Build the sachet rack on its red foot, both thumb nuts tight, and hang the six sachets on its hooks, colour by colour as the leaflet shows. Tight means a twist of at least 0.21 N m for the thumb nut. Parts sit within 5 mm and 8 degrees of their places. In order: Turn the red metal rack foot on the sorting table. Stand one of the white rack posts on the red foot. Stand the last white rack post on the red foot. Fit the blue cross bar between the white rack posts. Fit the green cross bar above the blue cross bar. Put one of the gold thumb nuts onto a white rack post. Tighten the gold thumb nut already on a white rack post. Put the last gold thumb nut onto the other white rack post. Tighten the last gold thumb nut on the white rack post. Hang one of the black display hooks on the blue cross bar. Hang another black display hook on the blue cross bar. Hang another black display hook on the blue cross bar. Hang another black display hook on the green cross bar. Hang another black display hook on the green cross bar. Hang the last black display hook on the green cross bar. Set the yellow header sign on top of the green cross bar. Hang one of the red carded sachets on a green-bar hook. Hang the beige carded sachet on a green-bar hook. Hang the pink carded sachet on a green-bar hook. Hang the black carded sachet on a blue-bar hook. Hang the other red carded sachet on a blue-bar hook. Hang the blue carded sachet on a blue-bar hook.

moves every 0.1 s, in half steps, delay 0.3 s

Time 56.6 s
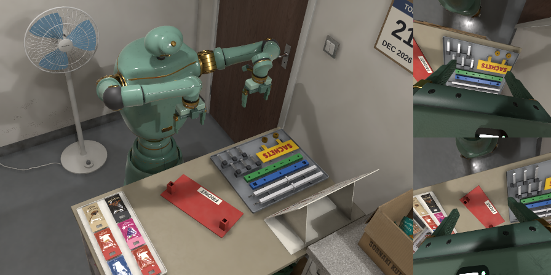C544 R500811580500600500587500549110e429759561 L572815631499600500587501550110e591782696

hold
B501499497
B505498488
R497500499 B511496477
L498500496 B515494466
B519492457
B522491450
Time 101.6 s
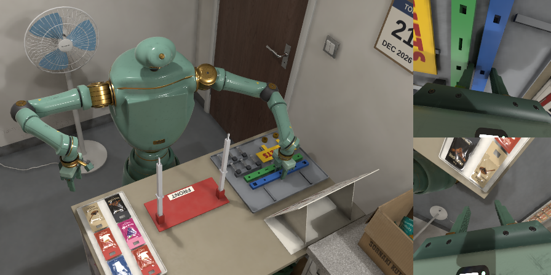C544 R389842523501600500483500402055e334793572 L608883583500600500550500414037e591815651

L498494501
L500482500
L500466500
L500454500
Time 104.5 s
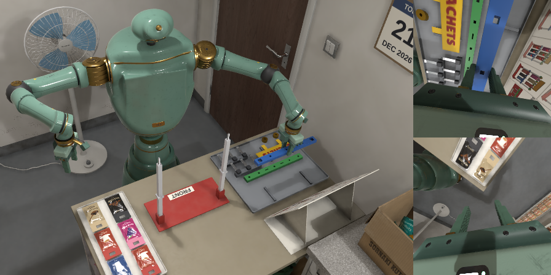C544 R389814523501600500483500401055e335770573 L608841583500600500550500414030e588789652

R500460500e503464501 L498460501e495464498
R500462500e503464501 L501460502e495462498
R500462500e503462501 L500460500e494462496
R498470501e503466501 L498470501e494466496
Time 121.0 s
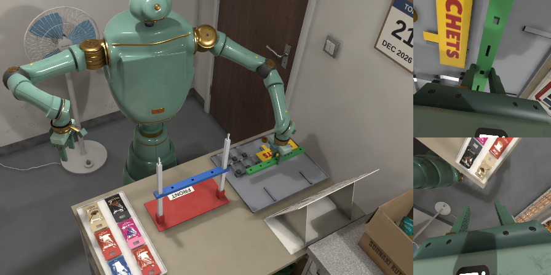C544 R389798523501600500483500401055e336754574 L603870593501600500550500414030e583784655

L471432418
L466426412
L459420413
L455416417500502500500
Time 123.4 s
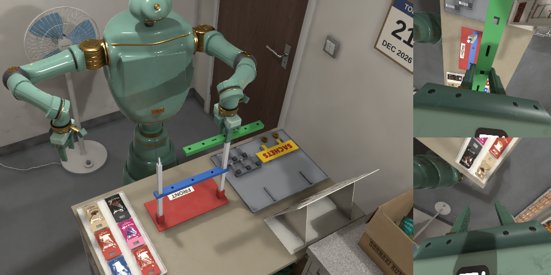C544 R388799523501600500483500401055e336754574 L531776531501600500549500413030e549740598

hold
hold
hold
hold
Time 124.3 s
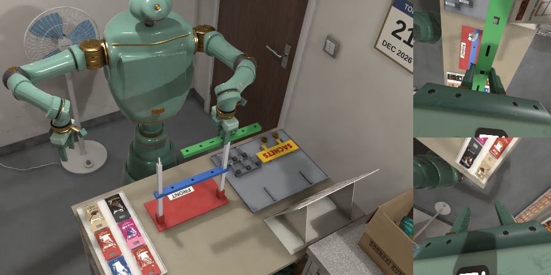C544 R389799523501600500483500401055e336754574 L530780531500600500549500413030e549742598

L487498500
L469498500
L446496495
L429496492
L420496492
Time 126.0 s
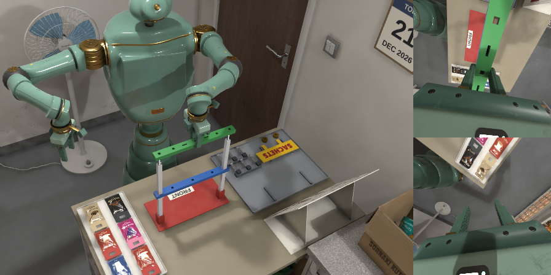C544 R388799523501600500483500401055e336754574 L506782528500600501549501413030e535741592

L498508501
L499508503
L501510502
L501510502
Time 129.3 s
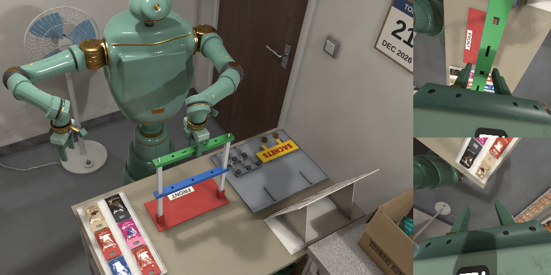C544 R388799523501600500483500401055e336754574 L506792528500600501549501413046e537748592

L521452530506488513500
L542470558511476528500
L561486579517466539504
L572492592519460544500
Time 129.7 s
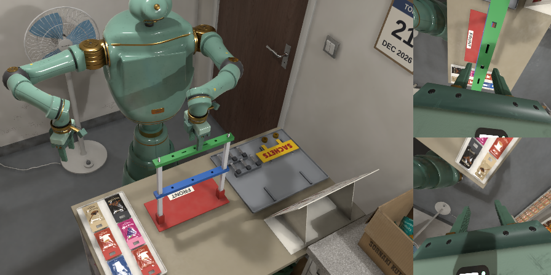C544 R388799523501600500483500401055e336754574 L506782529498600501551502414046e537743592

L575502594519456544500
L574512595519456538500
L574520593519456529500
L575530590518456522500
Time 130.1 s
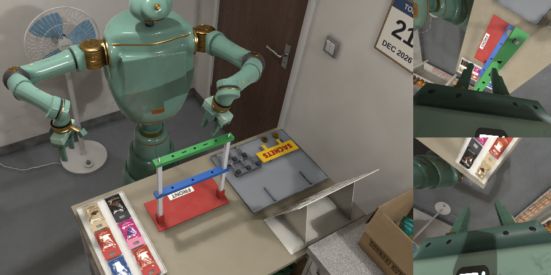C544 R389798523501600500483500401055e336754574 L519780546471595507567526431040e558743604

L577542589517456516500
L578548586516458510500
L577554585515458504500
L576560583516458501500
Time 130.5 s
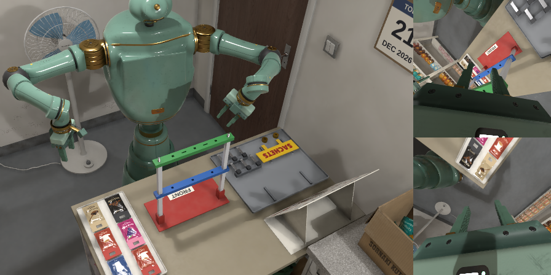C544 R388799523501600500483500401055e336754574 L534785565451587504578546459040e579751627

L576562583515458499500
L575560581514458497500
L575560581514458497500
L575562581514460497500
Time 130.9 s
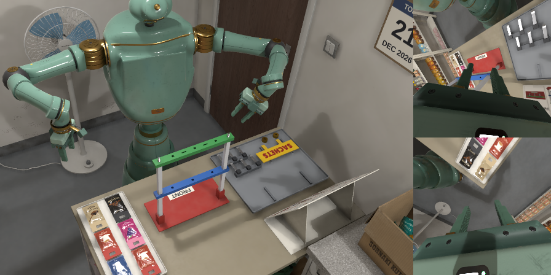C544 R388798523501600500483500401055e336754574 L550796582448585497585551489040e588756652

L577564580516462497500
L576566578515462495500
L574570577513464491500
L571574577512468488500
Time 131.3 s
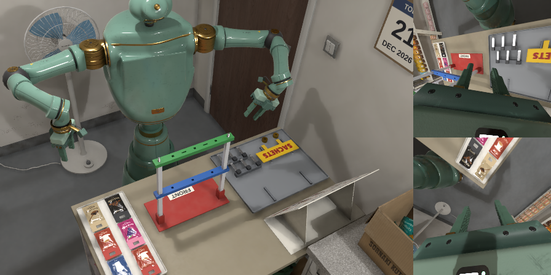C544 R388798523501600500483500401055e336754574 L565809599452587490584549520040e588757674

L572578574513472485500
L570580570512476483500
L568586571513478480500
L566588570511480477500
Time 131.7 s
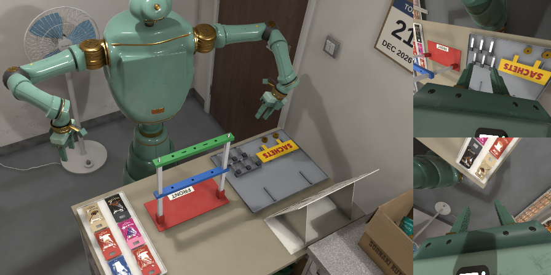C544 R389798523501600500483500401055e336754574 L580824616460591487579541545040e585756688

L565592568512484474500
L566592566512486474500
L564594562511488472500
L561592561511488472500
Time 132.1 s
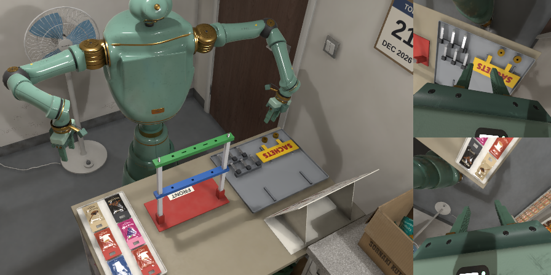C544 R389798523501600500483500401055e336754574 L594842631475596491576525560040e583755693

L550586551509490478500
L536578538507494483500
L521564521504496489500
L507552505502498495500
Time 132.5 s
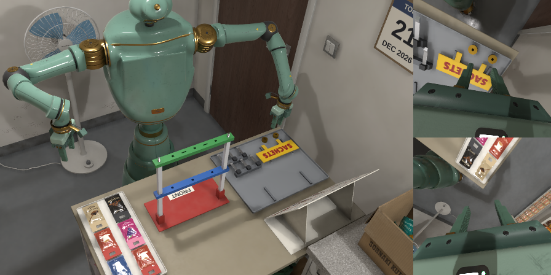C544 R389798523501600500483500401055e336754574 L608861644493600498573506568040e584757691

L500534500
hold
L500502500499500498500
hold
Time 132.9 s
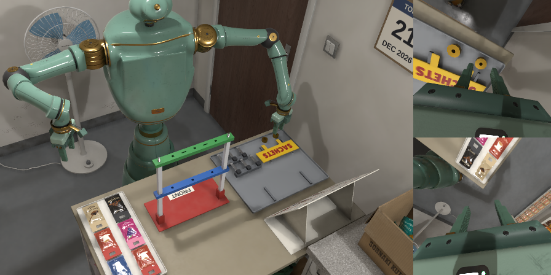C544 R389798523501600500483500401055e336754574 L611874649499600501571500570040e586762685

hold
hold
hold
hold
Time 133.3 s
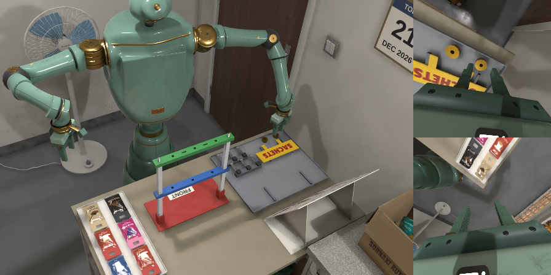C544 R389798523501600500483500401055e336754574 L611875649500600500571500570040e586764684

L497498499
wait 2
L500502500
L498510501
L496518502
L497522499500498500500
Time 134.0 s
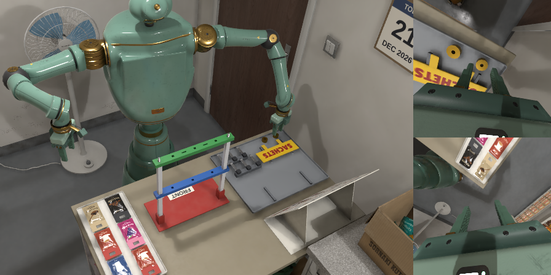C544 R389798523501600500483500401055e336754574 L611875648500600500571500570040e586763684

L498522501
L500522500
L498518501
L500510500
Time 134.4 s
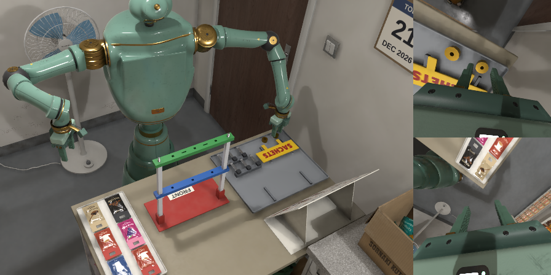C544 R389798523501600500483500401055e336754574 L611878648500600500571500570040e586765682

hold
hold
L500500500500500500460
hold
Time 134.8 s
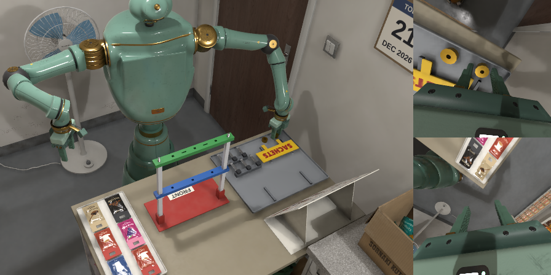C544 R389798523501600500483500401055e336754574 L611882648500600501571500571040e586768680

hold
hold
L498498501
L499486503
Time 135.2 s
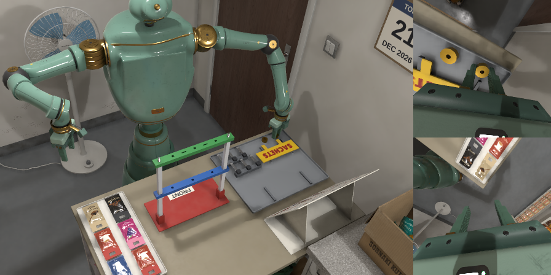C544 R388798523501600500483500401055e336754574 L611882648500600500571500571027e586768680

L501474502
L500462500
L500454500
L500454500
L500460500
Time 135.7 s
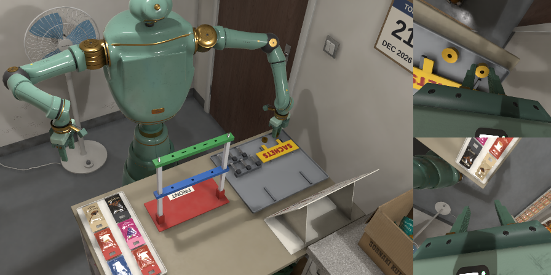C544 R389798523501600500483500401055e336754574 L611880648500600500571500571027e586766682

L500476500
hold
L500498500
hold
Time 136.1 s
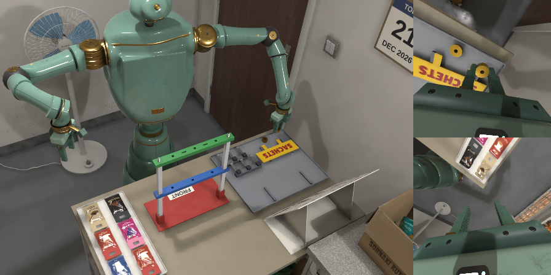C544 R389798523501600500483500401055e336754574 L611871648500600500571500571027e585761687

L499496498
L494486492
L486472480
L473450462
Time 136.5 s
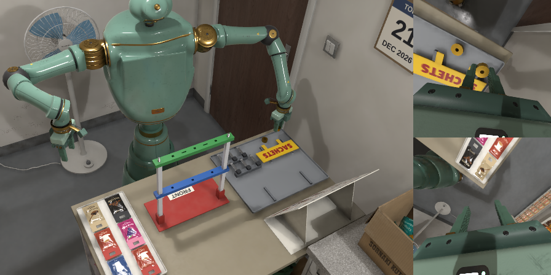C544 R389798523501600500483500401055e336754574 L611869648500600500571500571027e585760687

L463430447
L454416438
L450408431
L448408425
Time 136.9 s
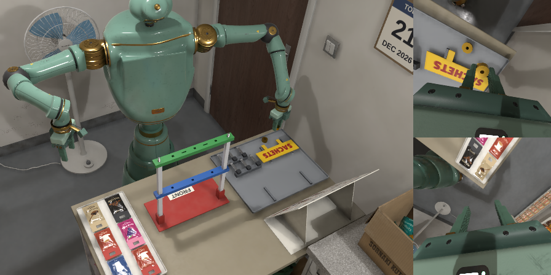C544 R389798523501600500483500401055e336754574 L607862642500600500571500571027e585758689

L448410425
L446414422
L443414421
L442416419
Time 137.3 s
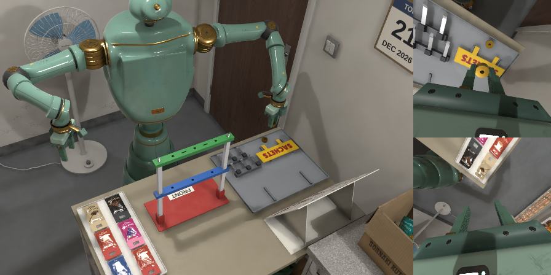C544 R388798523501600500483500401055e336754574 L597843628501600500571499571027e584756690

L442418417
L442420417
L440422418e510504415
L439422416498500501500
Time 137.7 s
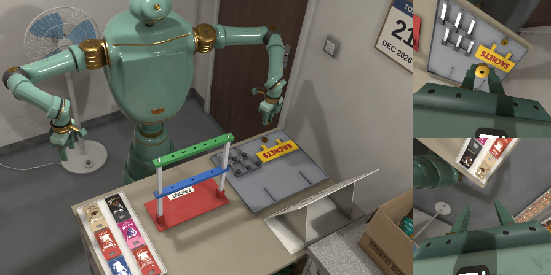C544 R389798523501600500483500401055e336754574 L585826611500600500570499571027e587758683

L441420415
L441422415
L439424416
L439428416500498500500
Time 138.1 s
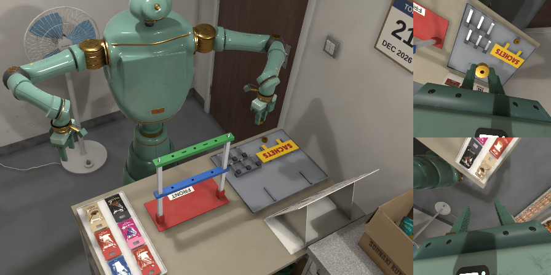C544 R389798523501600500483500401055e336754574 L573809593500600500570500571027e589759666

L438428415
L437430413
L434434412
L434440410
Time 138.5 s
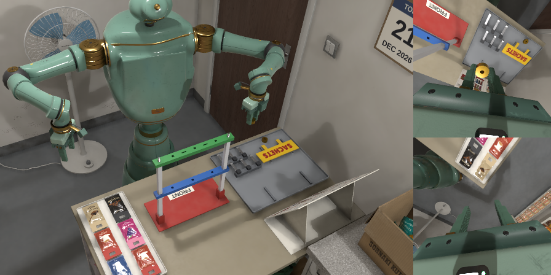C544 R389798523501600500483500401055e336754574 L561794575500600500570500572027e586754644

L435448409497500499500
L442460417
L451478433
L472504460
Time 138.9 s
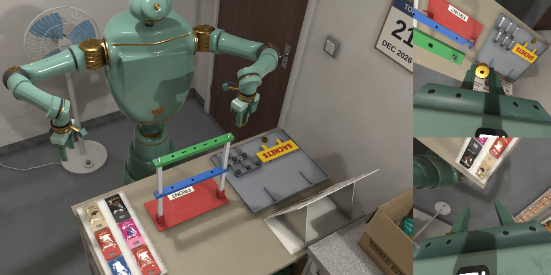C544 R389798523501600500483500401055e336754574 L548780556499600501570500572027e575744622

L490526485
L499524498
L503510501
hold
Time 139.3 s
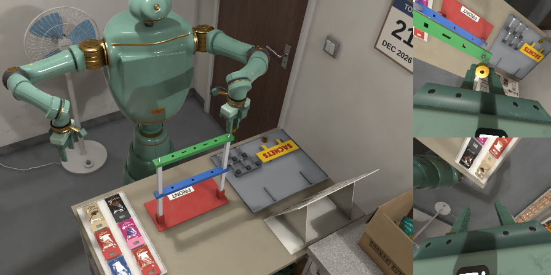C544 R388799523501600500483500401055e336754574 L539778543500600500570500572027e563739609

hold
L494504510
L488508517
L488510517e509514505
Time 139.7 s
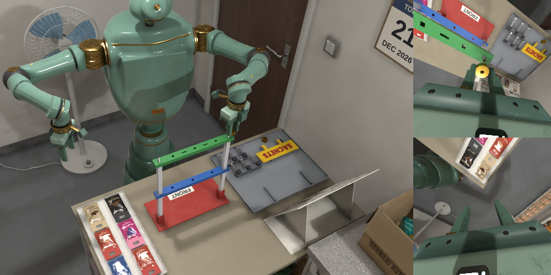C544 R388799523501600500483500401055e336754574 L539780543500600499570501572027e564742609

L491510513503500501500e505514502
L495508507e503506501
hold
hold
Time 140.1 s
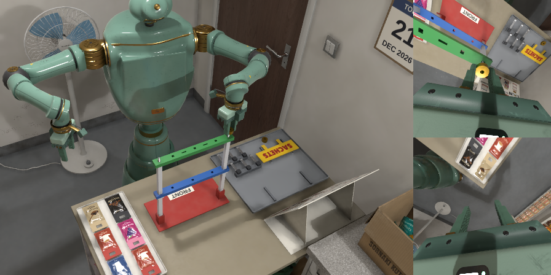C544 R389799523501600500483500401055e336754574 L537782546500600499570501572027e565743610

hold
hold
hold
L501498502
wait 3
L500500500
L500502500
L500504500497498499500
L500506500
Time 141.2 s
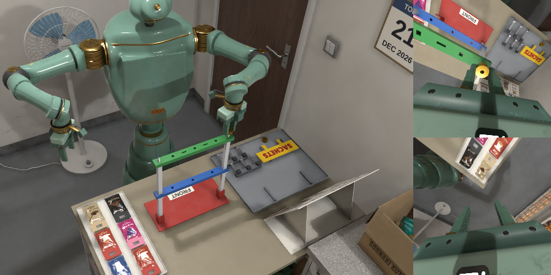C544 R389798523501600500483500401055e336754574 L537783546500600500570500572027e565744610

L501508502500500500500
L500508500
L500508500
L498508501
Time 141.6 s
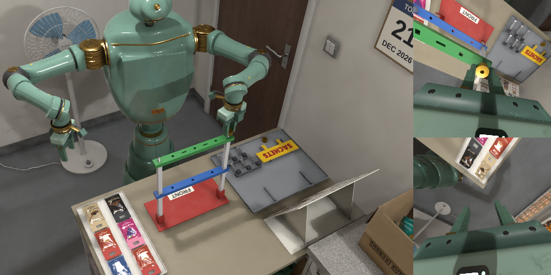C544 R388799523501600500483500401055e336754574 L537784546500600499569500572027e566744610

L499506503
hold
hold
hold
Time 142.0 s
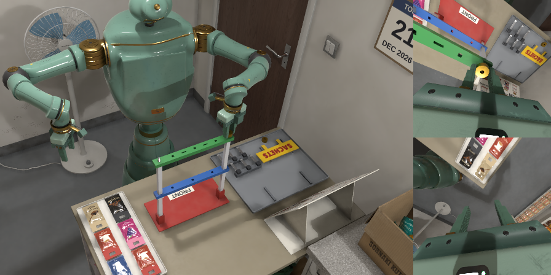C544 R388799523501600500483500401055e336754574 L537786546500600500569500572027e566746610

L500498500500548500506
L498498501500598500500
L498500501500620500500e496536493
L501500502499620498500
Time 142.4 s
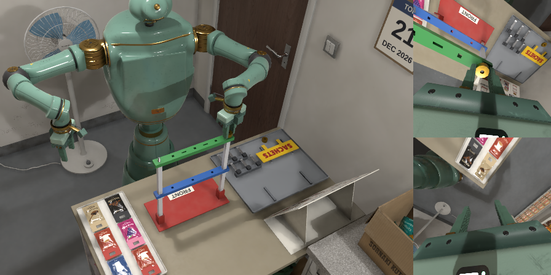C544 R388799523501600500483500401055e336754574 L537786546500600500571500570027e566746610

L501500502501620497500
L498498501501622497500e493512495
L498500501500622500500e496506497
L501500502500622500500e500500500
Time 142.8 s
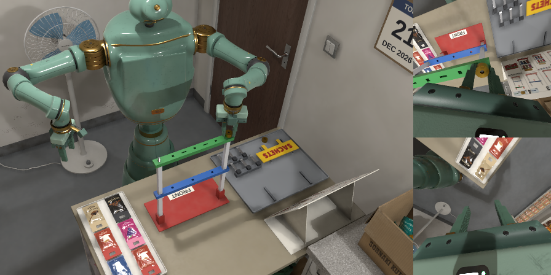C544 R389799523501600500483500401055e336754574 L537786546500600499600500492028e565752609

L501502502499620498500e504496503
L500498500499622498500e500496500
L501496502499622498500e500498500
L501496502499622498500e500500500
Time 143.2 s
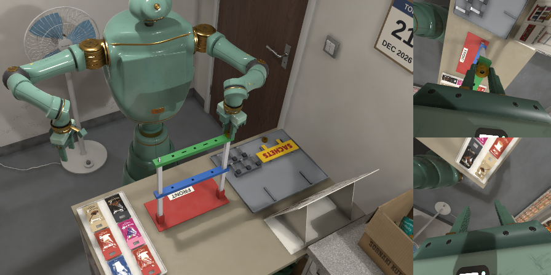C544 R388799523501600500483500401055e336754574 L537787546499600500557501418028e565754608

L501498502499620498500e499498498
L500498500499616498500e500496500
L500496500499590498500
L501496502500558500500
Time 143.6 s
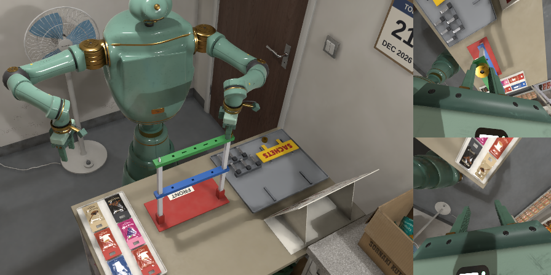C544 R388799523501600500483500401055e336754574 L537787546500600500473500404028e565754608

L499496503500544500500e500500500
L499498503500540500500e500494500
L499498503500540500500
L501496502500540500500e500496500
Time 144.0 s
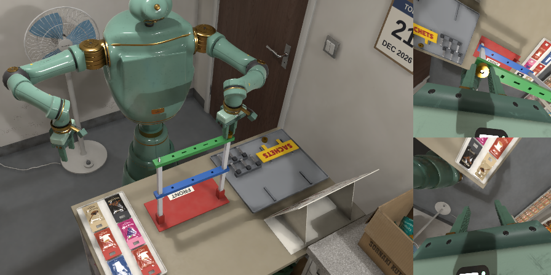C544 R389799523501600500483500401055e336754574 L537787546500600501424500435028e564755608

L500496500500540500500e504488503
L500496500500540500500
L500496500500540500500
L500496500499540498500e497500499
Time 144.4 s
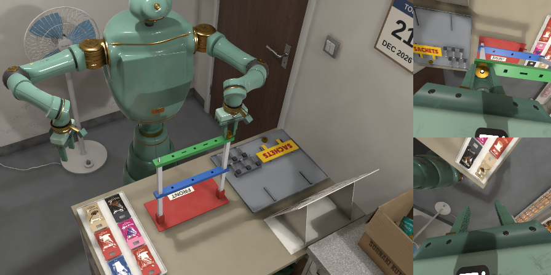C544 R388799523501600500483500401055e336753574 L537787546500600500410500457028e564754608

L499498503499540498500
L499498503499546498500e501500502
L501498502500572500500e503496501
L500498500500602500500e499500498
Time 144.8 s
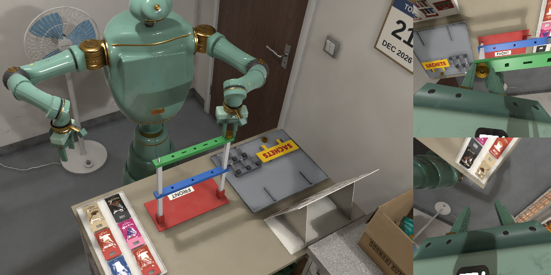C544 R389798523501600500483500401055e336754574 L537787546500600500401500489028e564754608

L500498500500618500500e500502500
L501498502499620498500
L501498502499622498500
L500498500499612498500
